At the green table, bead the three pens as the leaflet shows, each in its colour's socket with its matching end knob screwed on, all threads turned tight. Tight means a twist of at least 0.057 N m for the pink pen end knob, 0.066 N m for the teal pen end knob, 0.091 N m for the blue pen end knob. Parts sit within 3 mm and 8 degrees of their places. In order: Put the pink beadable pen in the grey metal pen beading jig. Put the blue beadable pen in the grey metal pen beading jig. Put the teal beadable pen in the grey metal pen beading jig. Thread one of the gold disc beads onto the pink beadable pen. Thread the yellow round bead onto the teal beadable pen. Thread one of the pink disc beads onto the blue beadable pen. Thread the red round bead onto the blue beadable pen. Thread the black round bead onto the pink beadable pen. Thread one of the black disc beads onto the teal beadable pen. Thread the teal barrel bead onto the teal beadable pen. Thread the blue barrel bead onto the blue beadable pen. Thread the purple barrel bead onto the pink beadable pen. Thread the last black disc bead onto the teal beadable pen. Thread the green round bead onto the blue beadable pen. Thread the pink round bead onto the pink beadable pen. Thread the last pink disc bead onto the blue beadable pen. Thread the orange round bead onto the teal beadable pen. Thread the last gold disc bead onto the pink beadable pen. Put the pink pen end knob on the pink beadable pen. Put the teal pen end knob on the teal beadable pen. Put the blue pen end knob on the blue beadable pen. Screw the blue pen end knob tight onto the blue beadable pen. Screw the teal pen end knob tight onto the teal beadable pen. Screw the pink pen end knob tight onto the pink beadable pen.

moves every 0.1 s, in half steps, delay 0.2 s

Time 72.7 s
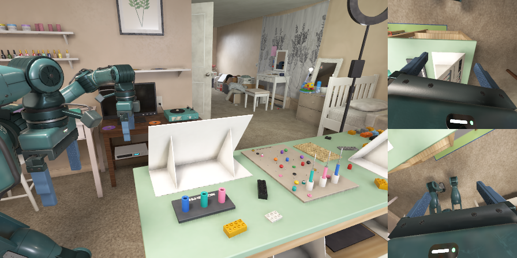C520 R435562340501600500514500401110e403520272 L441570429500600500487500599110e386528480

hold
R500496500 L500496500
R500486500e500486500 L500486500e500486500
R500472500e500470500 L500472500e500472500
R500460500e500460500 L500460500e500460500
R500452500e501456502 L500452500e499456498
R500448500e499456503 L500448500e499454498
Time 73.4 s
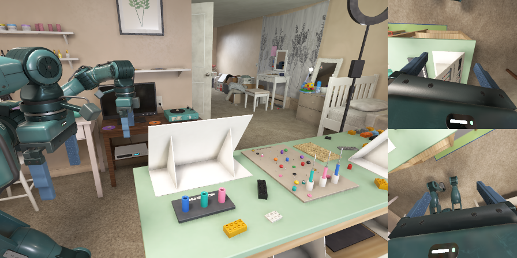C520 R435557340501600500514500401110e403514272 L441565429500600499487501599110e386523480

R500454500e500458500 L500454500e499458498
R500458500e500460500 L500458500e500460500
R500462500e500460500 L500464500e500462500
R500462500e500460500 L500462500e500462500
R500462500e500460500 L500460500e500460500
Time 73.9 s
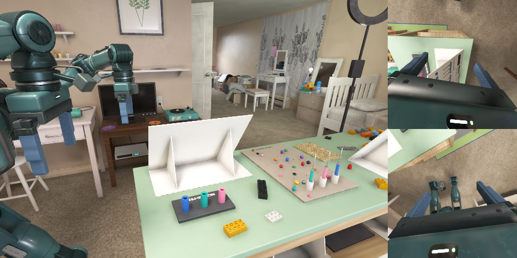C520 R435544340501600500514500401110e403503273 L441552429500600499487501599110e386511480

R500460500e500460500 L500460500e500460500
R500462500e500462500 L500464500e500460500
R500462500e500462500 L500462500e500462500
R500464500e502462499 L500462500e500462500
R500462500e502460499 L500462500e501460502
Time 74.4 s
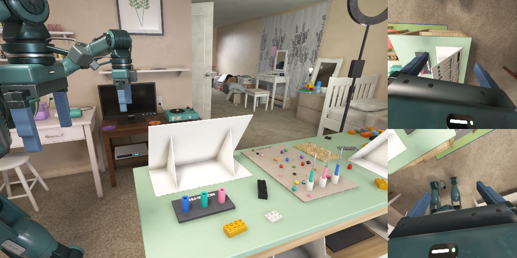C520 R435534340501600500514500401110e403492273 L441542429500600499487501599110e386500480

R500466500e501458497 L500466500e501460502
R500476500e501468497 L500476500e501468502
Re500484500
hold
hold
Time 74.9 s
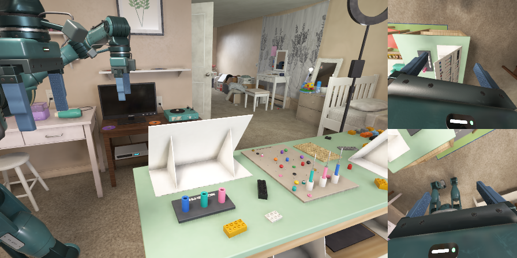C520 R435527340501600500514500401110e404484272 L441535429500600500487500599110e386492480

hold
hold
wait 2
B500502498
B499503497
B499504496
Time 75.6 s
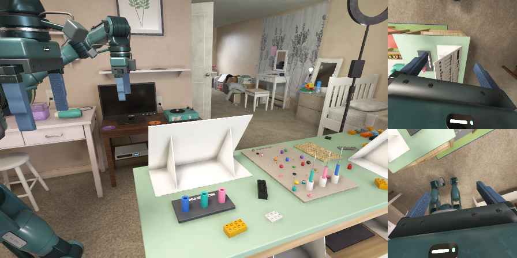C520 R435527340501600500514500401110e403484272 L441535429500600500487501599110e387492480

B498505495
B498507493
B498508492
B498509491
B497510490
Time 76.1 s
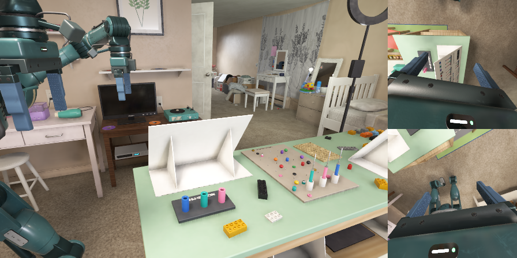C520 R433527341501600500512500401110e400484274 L441535429500600500489500599110e388492482

B497511489
B497513488
B497514486
B496515485
B496516484
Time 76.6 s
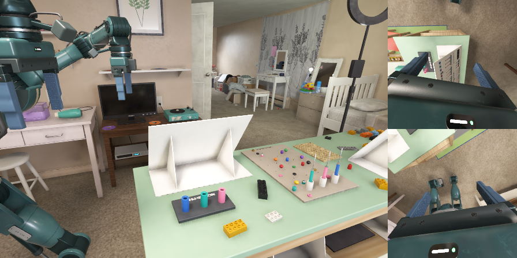C520 R430527343501600500508500400110e393484277 L441535431500600500493500600110e390492486

B496517483
B495518482
B495519481
B495520479
B495521478
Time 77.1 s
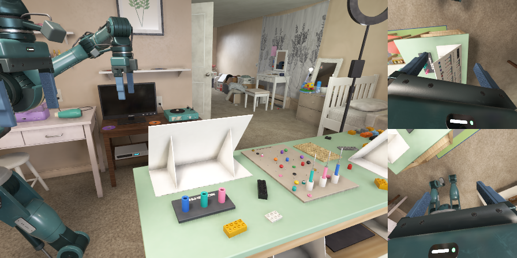C520 R425527345501600500502500400110e383484283 L441535433500600500499500600110e394492491

B494523478
B494524477
B494525475
B494525474
B494526474
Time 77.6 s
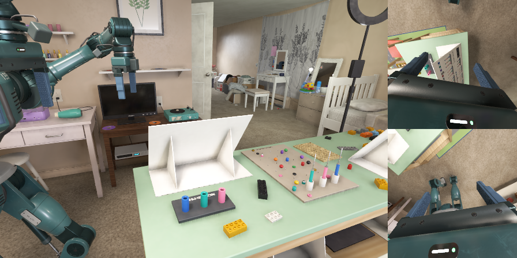C520 R417526350501600500492500400110e371484291 L442535436500600499508500600110e400492497

B493527473
B493529472
B493530471
B493530470
B493531469
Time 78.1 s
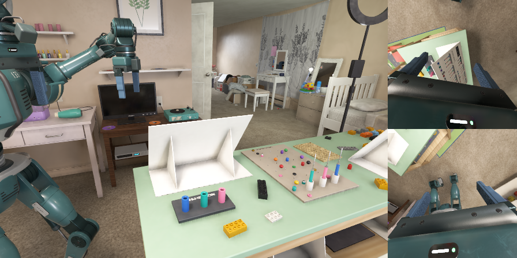C520 R410526355501600500483500401110e357484302 L443535438500600500517500598110e407492504

B492532468
B492533467
B492533467
B492534466
B492535465
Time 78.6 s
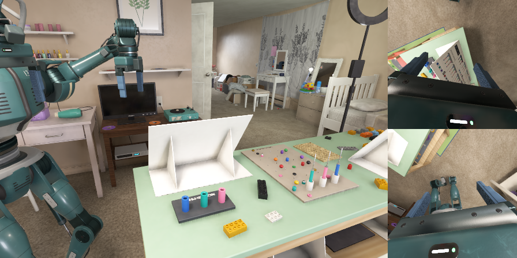C520 R402526363501600500471500404110e343484316 L444535442500600500529500596110e417492511

B492536465
B491536464
L500500500 B491537463
B491537463
B492538462
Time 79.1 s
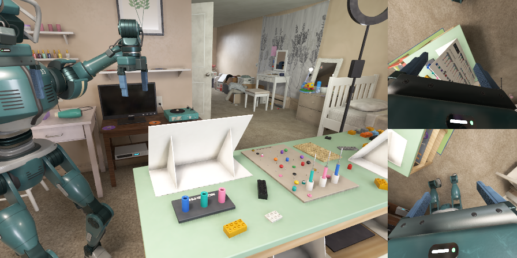C520 R394527373501600500459500409110e329484335 L446535445500600500541500591110e428492518

B491538462
B491539461
B491540461
B491540460
B491540460
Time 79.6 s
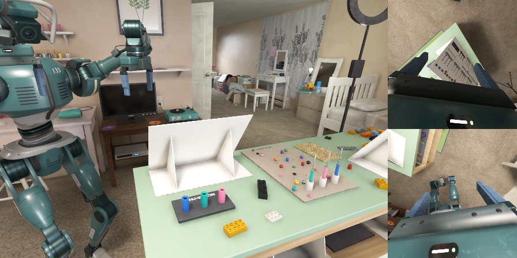C520 R386526386501600500445500416110e317484356 L449535449500600500555500583110e442492523

B490541459
B490541459
B490541459
B491542459
B491542458
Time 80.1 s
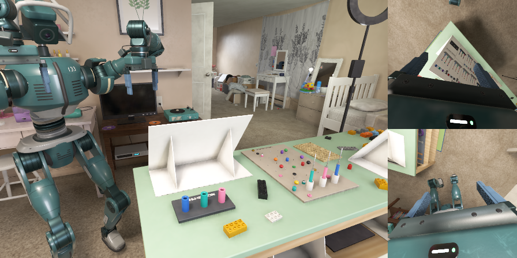C520 R381526398501600500434500425110e308484380 L452535452500600500566500575110e456492527

B491542458
B490542458
B490543458
B490543458
B490543458
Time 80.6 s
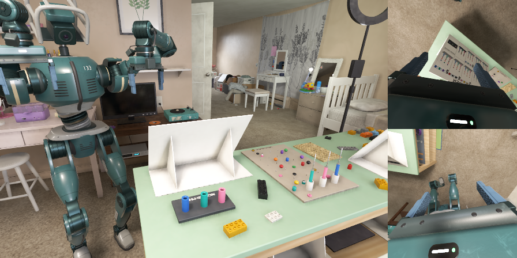C520 R377527412500600500423500436110e302484407 L456535454500600500577500564110e472492528

B490542458
B490542458
B491542457
B491543457
B490542458
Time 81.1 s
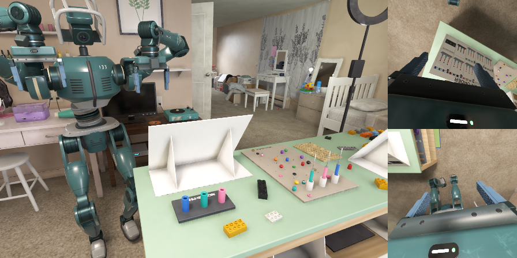C520 R376527428500600499414500449110e301484434 L460535457500600500586500551110e488492526

B490542459
B490542459
B491542458
B491541459
B491541459
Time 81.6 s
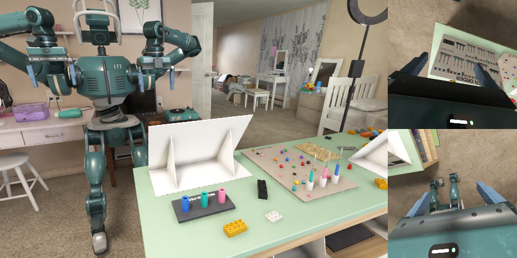C520 R377527443500600499407500463110e304484460 L465535458500600500593500537110e503492523

B490541460
B490541460
B491540460
B491539460
B491539461
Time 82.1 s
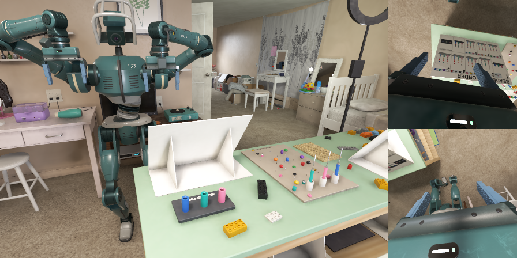C520 R381526457500600499403500478110e311484485 L470535459500600500598500522110e517492517

B491539462
B491538462
B491537463
B491537463
B492536464
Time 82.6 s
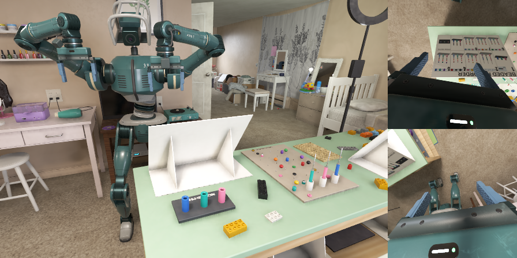C520 R386527471500600499400500493110e321484508 L474535459500600500600500506110e529492509

B492536464
B492535465
B492534466
B492533467
B492533468
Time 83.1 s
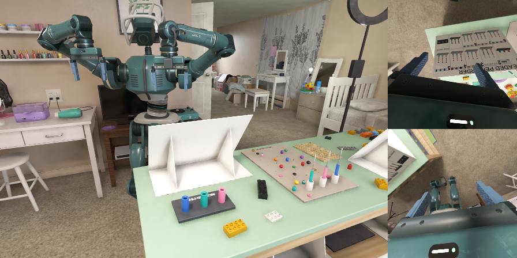C520 R392527481500600499400500505110e332484527 L478535458500600500600500494110e539492501

B492532468
B492531469
B493530470
B493529471
B493529472
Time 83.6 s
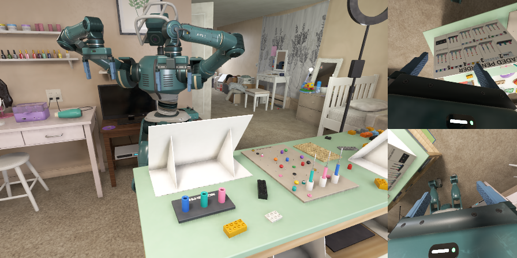C520 R399526490500600499401500517110e345484542 L481535457500600500598500482110e548492492

B493528473
B494527473
B494525474
B494524475
B494523477
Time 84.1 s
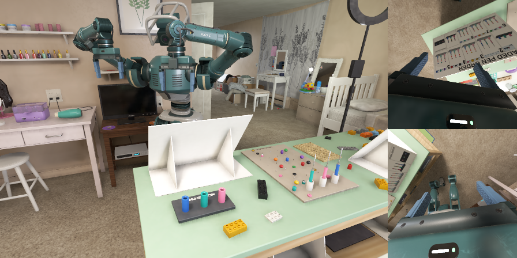C520 R406526497500600499404500527110e357484555 L484535456499600500596500472110e554492484

B494523478
B495522479
B495520479
B495519480
B495518482
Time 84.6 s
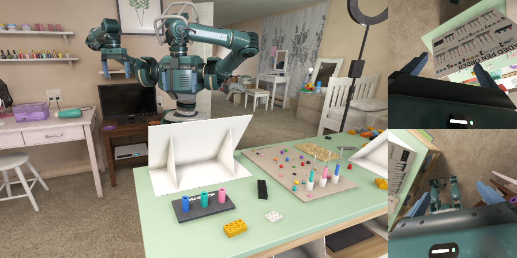C520 R412526502500600499406500535110e368484564 L487535455499600500593501464110e558492477

B496517483
B496516484
B496515485
B497514487
B497513488
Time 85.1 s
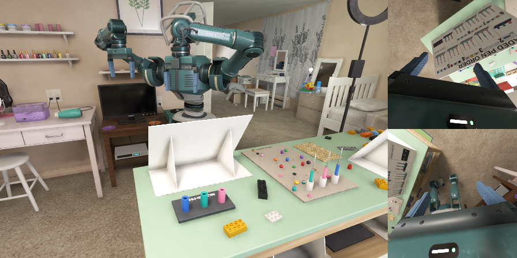C520 R416527506500600499409500541110e377484570 L488535454500600500591500458110e561492472

B497511489
B497510489
B498509491
B498508492
B498507493
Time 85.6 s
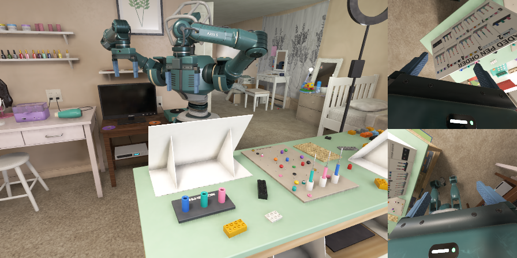C520 R420526509500600499411500546110e383484574 L489535453500600500589500454110e563492468

B498505494
B499504496
B500503498
B500502499
hold
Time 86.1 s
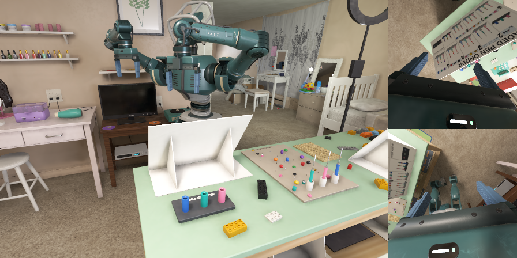C520 R422526510500600499412500547110e386484575 L490535453500600500588500452110e563492466

hold
hold
hold
L515506496500502500492
L536512493500504500483
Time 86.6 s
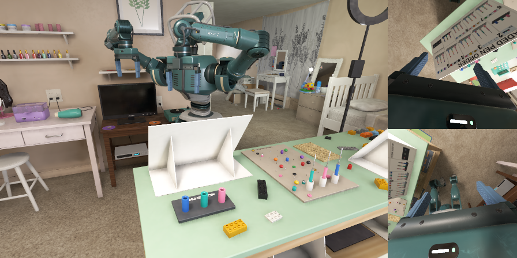C520 R422527509500600499412500547110e386484575 L490535452500600500588501452110e564492466

L562520487500504500500
L583526481500506500485
L597532478500508500500
L603534477500510500491e589538525
L605534476502510499500
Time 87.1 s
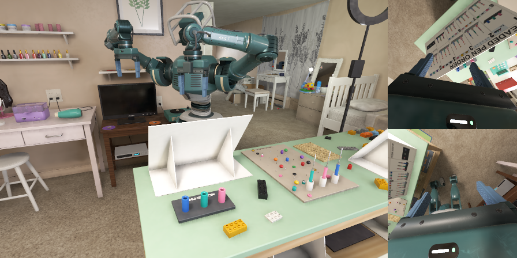C520 R422527509500600499412500547110e386484575 L505539449499600500586501449084e580499468

L605532476501510497492
L605534476499510498500
L606536478499508498491
L606534478500508500500
L605534476502510499491
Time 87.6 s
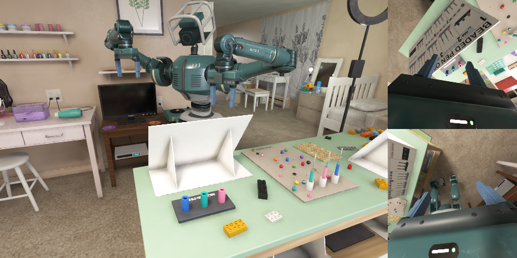C520 R422527509500600499412500547110e386484575 L533549443499600500581501441064e601512477

L605534476499510498500
L605534476499508498491
L605534476499508498500
L605536476502510499492
L605534476500510500500
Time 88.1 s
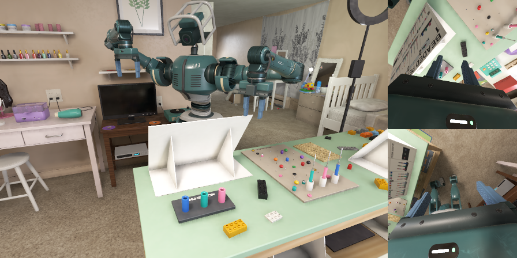C520 R422526509500600499412500547110e386484575 L562558436499600500576501434042e614524490

L605534476499508498496
L605534476499508498500
L605534476499510498500
L605534476499510498500e507516517
L605534476500510500500e501512508
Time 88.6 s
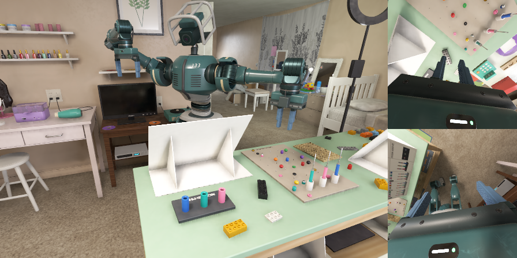C520 R422527509500600499412500547110e386484575 L590567430499600500570501428030e619529499

L601532476500510500500e499506503
L596530476499508498500
L581528480499506498500
L563520484499506498500
L541512489
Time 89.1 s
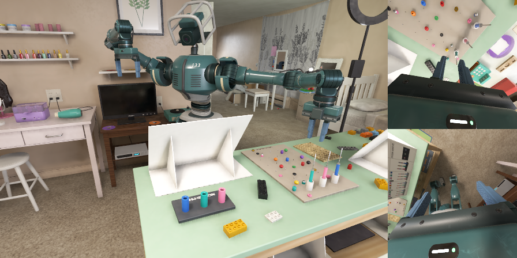C520 R422526509500600499412500547110e386484575 L617576424499600501563501423030e619530499

L525506493
L511504495
hold
hold
hold
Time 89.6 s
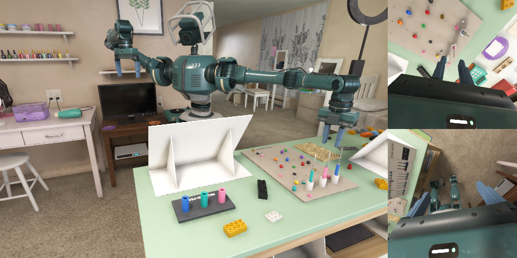C520 R422527509500600499412500547110e386484575 L626579422500600500562500421030e618529497

L500512496500502500500
L501530493
L501548491
L499558494
L500562496
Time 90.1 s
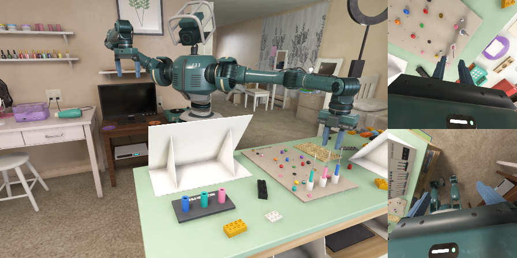C520 R422527509500600499412500547110e386484575 L626585421500600501561500421030e617529496

L500562500
L500558500
L501552502
L502538499
L502522499498500501470
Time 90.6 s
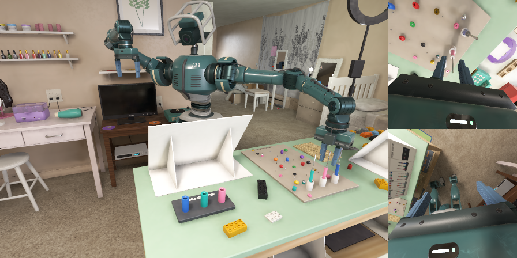C520 R422527509500600499412500547110e386484575 L625599420500600501561501421030e616529493

L500510500
hold
hold
hold
hold
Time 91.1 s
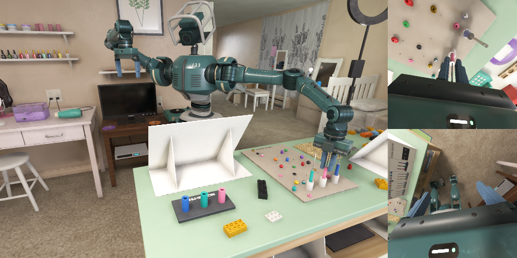C520 R422527509500600499412500547110e386484575 L626604420500600500561500421010e616529492

L500496500
L500482500
L497464499
L496440500
L491422499
